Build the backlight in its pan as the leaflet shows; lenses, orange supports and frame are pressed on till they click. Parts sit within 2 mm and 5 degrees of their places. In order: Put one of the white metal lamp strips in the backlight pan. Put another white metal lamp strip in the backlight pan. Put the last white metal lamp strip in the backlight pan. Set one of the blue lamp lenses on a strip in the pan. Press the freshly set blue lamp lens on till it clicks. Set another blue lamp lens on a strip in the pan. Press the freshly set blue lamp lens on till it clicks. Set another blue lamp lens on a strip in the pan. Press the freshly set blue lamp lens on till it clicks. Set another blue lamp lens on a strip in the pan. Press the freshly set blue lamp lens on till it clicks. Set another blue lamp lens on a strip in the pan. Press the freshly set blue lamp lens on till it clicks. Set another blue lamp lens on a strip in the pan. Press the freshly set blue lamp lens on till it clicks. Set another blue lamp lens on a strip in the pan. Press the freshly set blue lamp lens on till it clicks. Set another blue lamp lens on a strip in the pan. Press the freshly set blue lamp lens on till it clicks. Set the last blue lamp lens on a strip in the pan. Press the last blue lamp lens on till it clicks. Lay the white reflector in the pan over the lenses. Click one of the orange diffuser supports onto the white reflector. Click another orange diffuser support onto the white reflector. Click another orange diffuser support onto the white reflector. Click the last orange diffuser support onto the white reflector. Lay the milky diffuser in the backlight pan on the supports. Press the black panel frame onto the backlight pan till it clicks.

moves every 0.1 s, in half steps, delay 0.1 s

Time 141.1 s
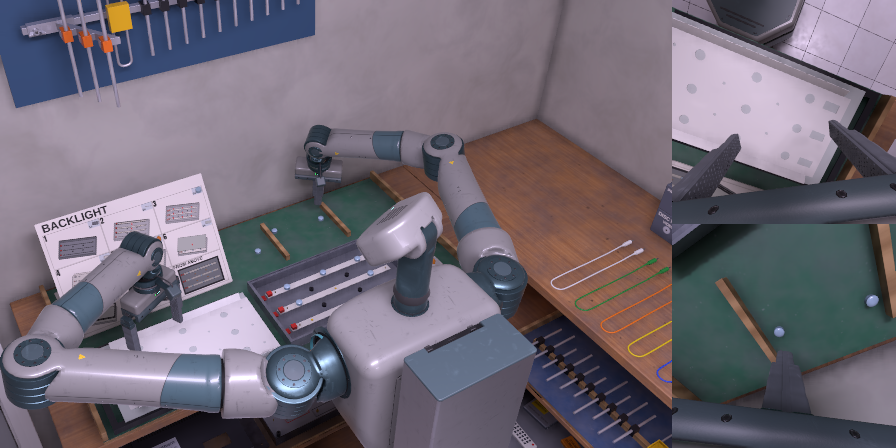C540 R497833673500598520403495524028e573757622 L409820526500600500452500412128e383748446

R514520476465576508500
R510532481471564507500
R509542485480542504500
R505544491488524503500e484528498
R504532496
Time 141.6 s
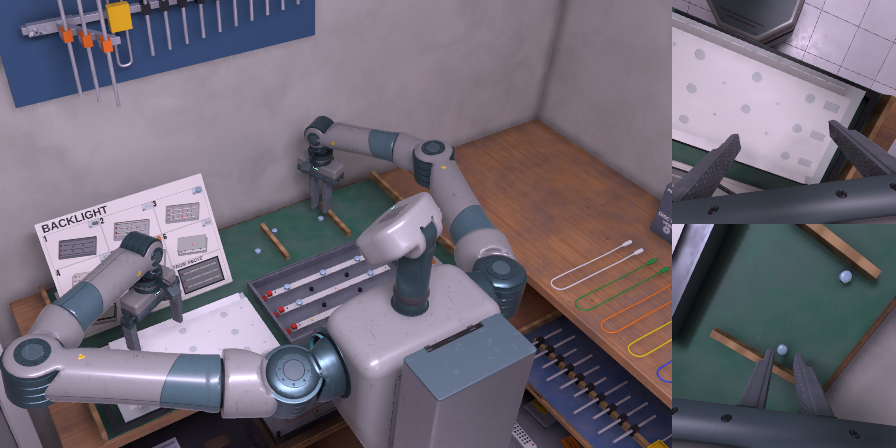C540 R499838670500600501419499559028e569762622 L410820527500600500452500412128e383748446

hold
hold
R502500498
hold
hold
R504508498
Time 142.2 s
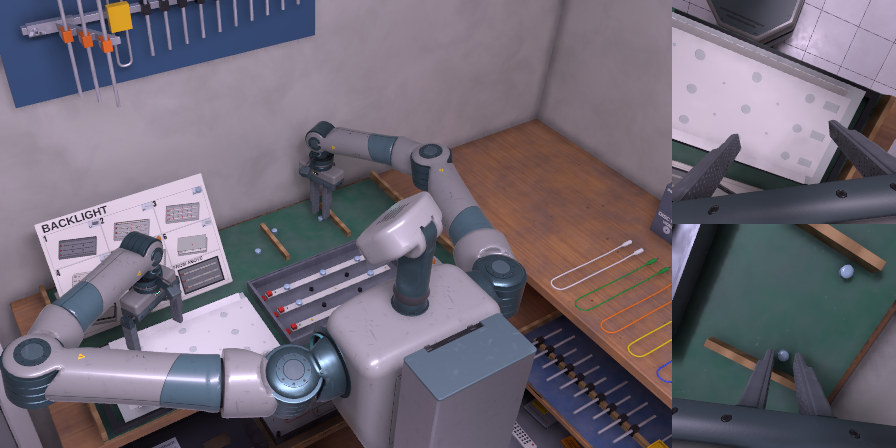C540 R499842670500600500421500562028e569763622 L410820526500600500452500412128e383748446

R504516498
R506522497
R504522498
R504516500
hold
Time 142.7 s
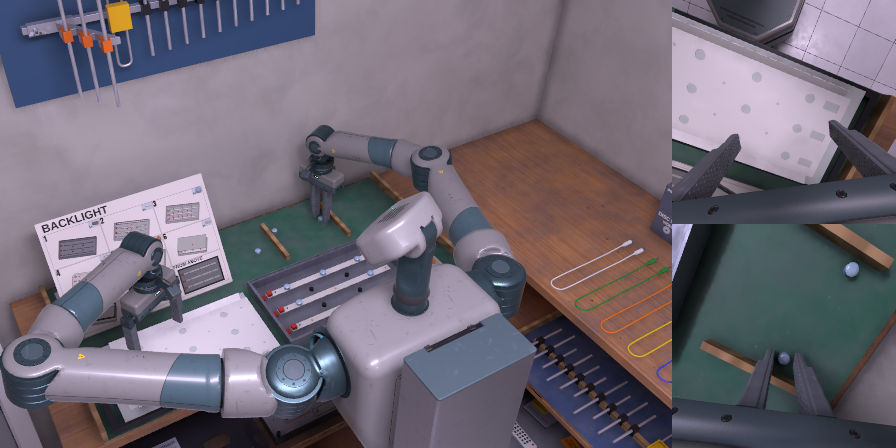C540 R499845669500600500421500562028e569765622 L410820527500600500452500412128e383748446

hold
hold
R502498498500500500472
hold
hold
hold
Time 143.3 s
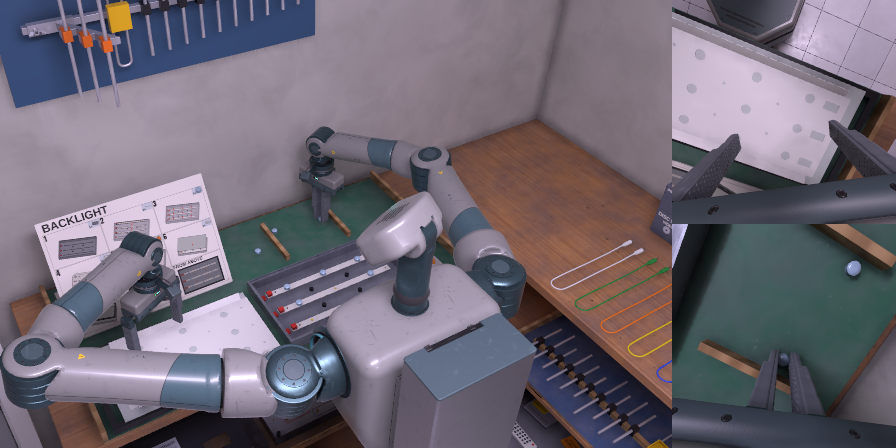C540 R499846669500600500421500562016e569765621 L410820526500600500452500412128e383748446

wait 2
R504478498
R504456496
R506432479
R509422455
R514438420
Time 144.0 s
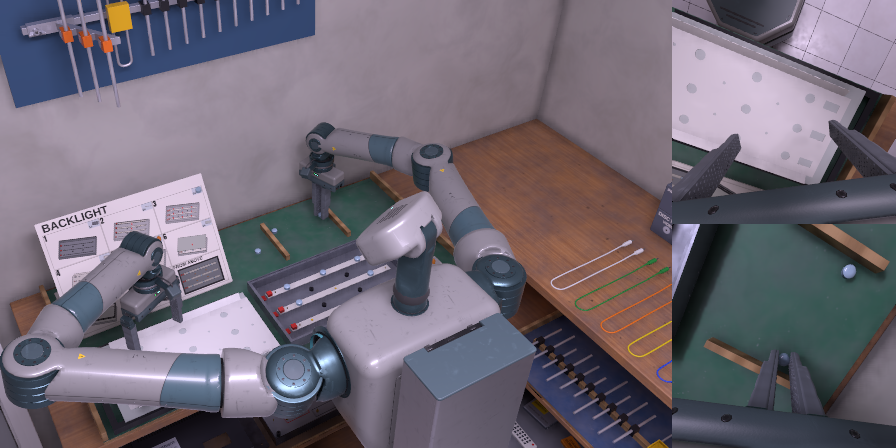C540 R499839668500600500421500562016e572760622 L410820527500600500452500412128e383748446

R521462389
R523482369
R526494359e563480504
R525496355e551486503
R525498353e544488502
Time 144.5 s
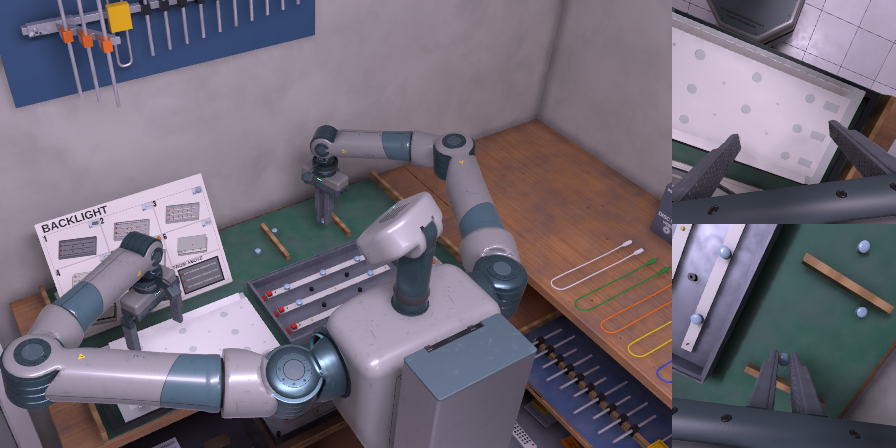C540 R502833646500600501421499561016e585755623 L410820526500600500452500412128e383749446

R525498351e532490501
R525500353e522490500
R525502353
R523500353
R524502357
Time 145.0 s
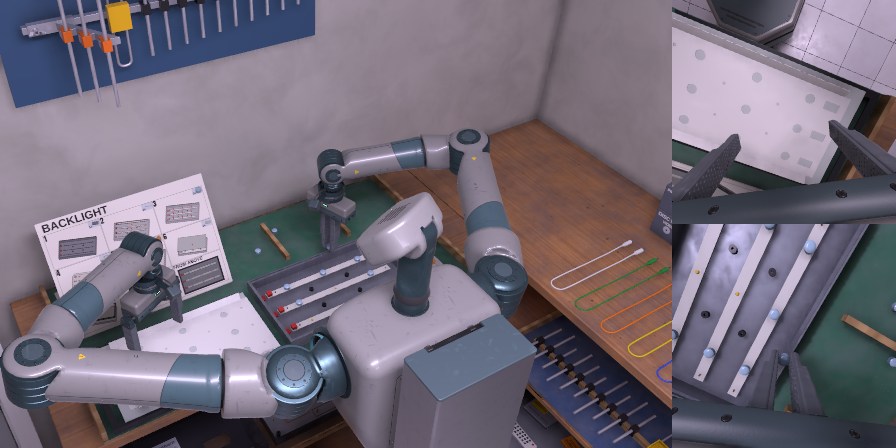C540 R507833615500600501421499561016e591752623 L410820526500600500452500412128e383748446

R523504367
R519518393
R514532422
R509544455
R506546475e486526501
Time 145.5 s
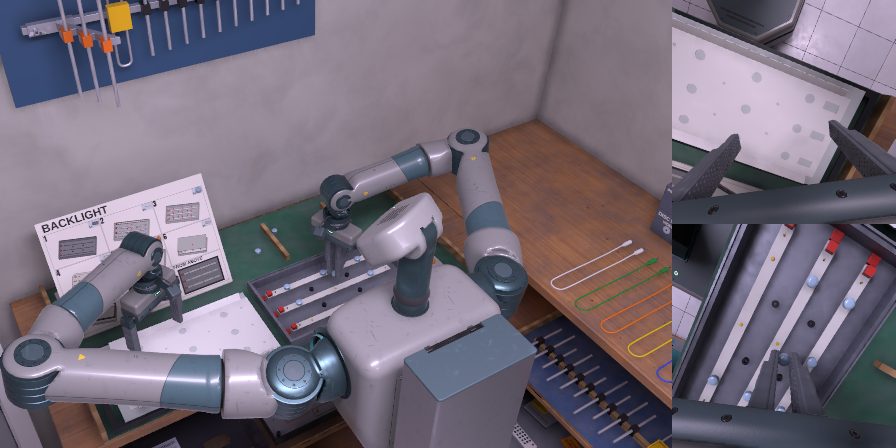C540 R510837596500600500421500562016e589755624 L410820526500600500452500412128e383748446

R503532490
hold
hold
hold
R502500500
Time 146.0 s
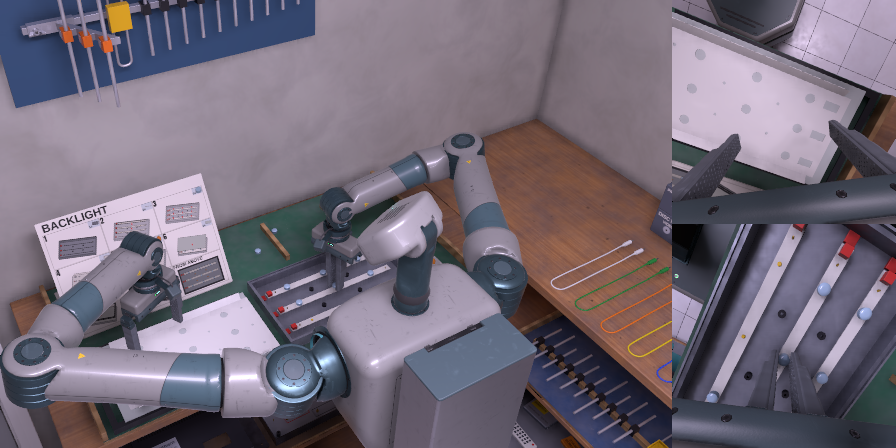C540 R510841595500600500421500562016e588756624 L410820526500600500452500412128e383748446

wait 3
R504506500
R504512500
R504512500
R502506500500500500510
R502502498500500500507
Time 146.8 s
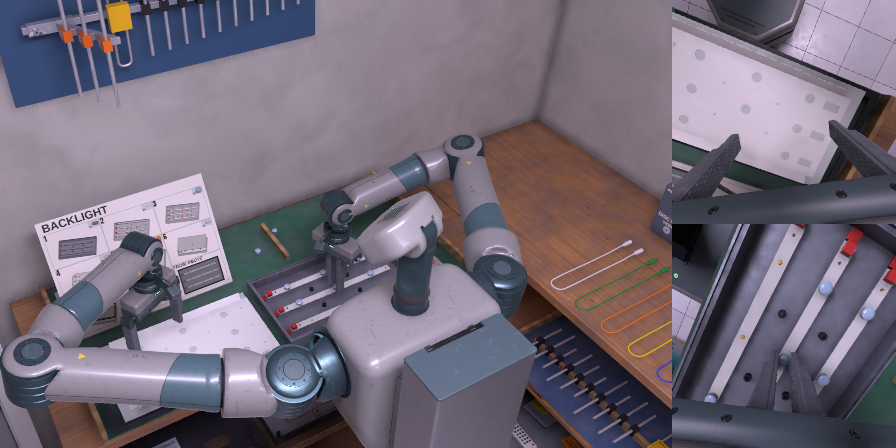C540 R510843595500600500421500562017e588758624 L410820526500600500452500412128e383748446

R502500498
hold
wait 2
R502486500
R504474500
R504474500
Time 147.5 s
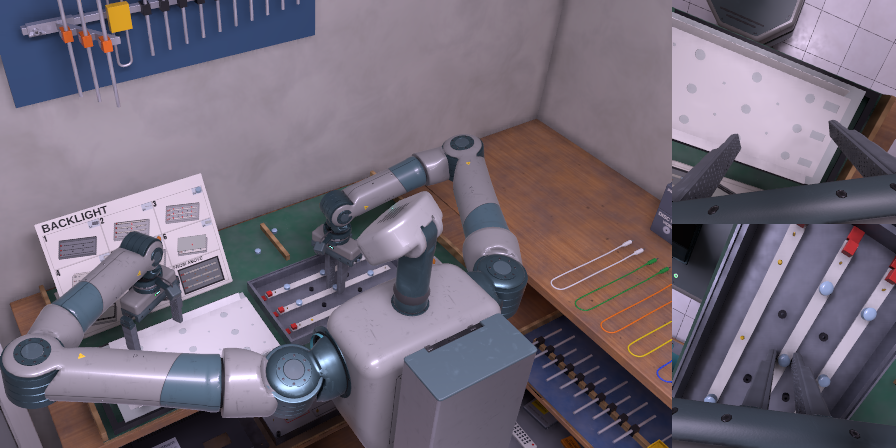C540 R510842595500600500421500561023e588757624 L410820527500600500452500412128e383748446

R504482500
hold
hold
hold
R502498500500500500477
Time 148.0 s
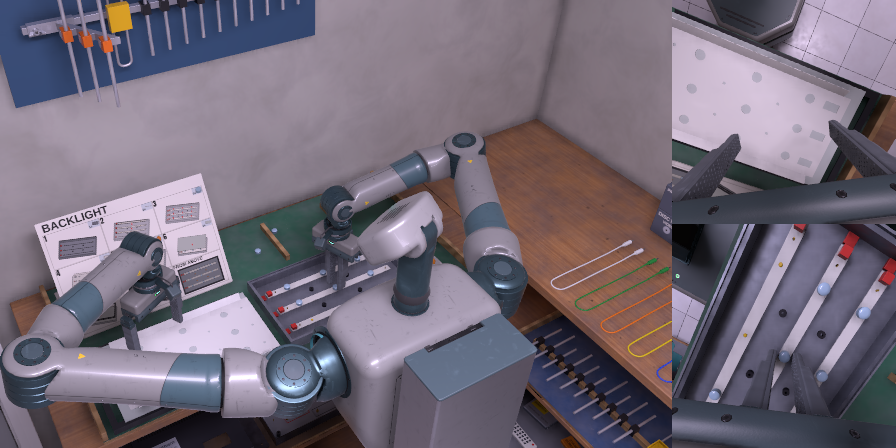C540 R510840595500600500421500561023e588756624 L410820527500600500452500412128e383748446

hold
hold
hold
R502504500
R502512500
R502518498
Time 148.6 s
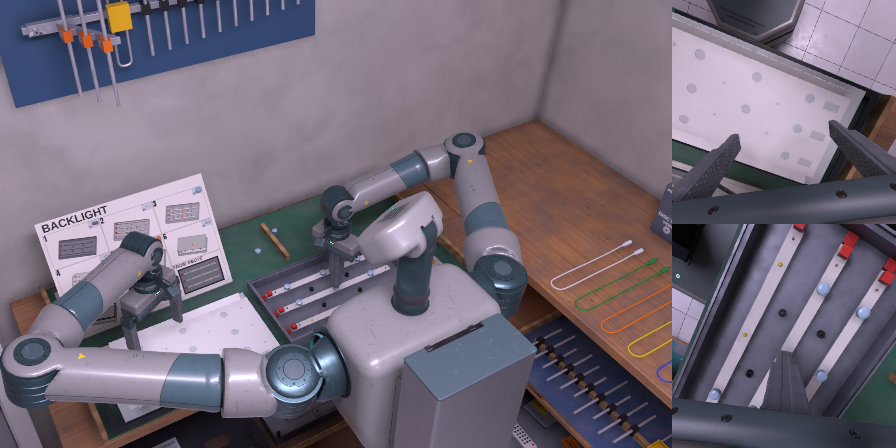C540 R510840595500600500421500561000e588756624 L410820526500600500452500412128e383748446

R502522498
R502522498
R504522500500500500500
hold
hold
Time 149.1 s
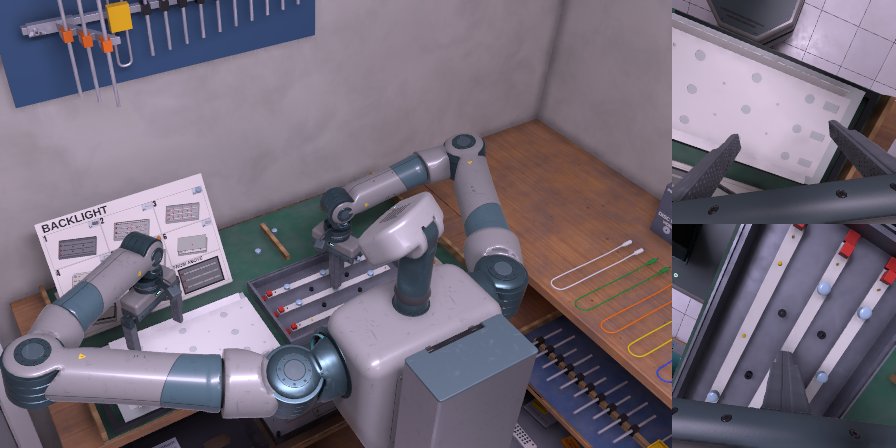C540 R510841595500600500421500561000e588757624 L410820526500600500452500412128e383748446

hold
R504500500
R498478502
R479458514
R455442531e469462495
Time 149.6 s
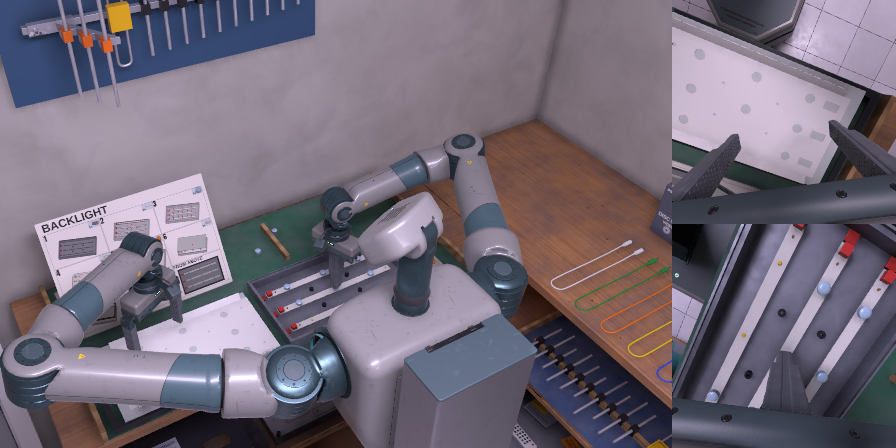C540 R509839596500600500421500561000e588756624 L409820527500600500452500412128e383748446

R424448548
R402468564500500502528
R389486574
R384496580
R384498580
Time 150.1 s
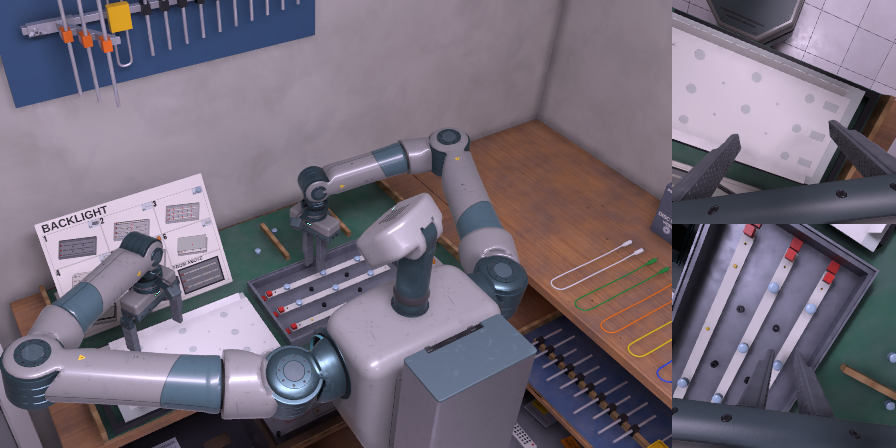C540 R489833609500600499421501562028e574753622 L409820527500600500452500412128e383748446

R382498580
R382498580
R382498580
R385502578
R395506573
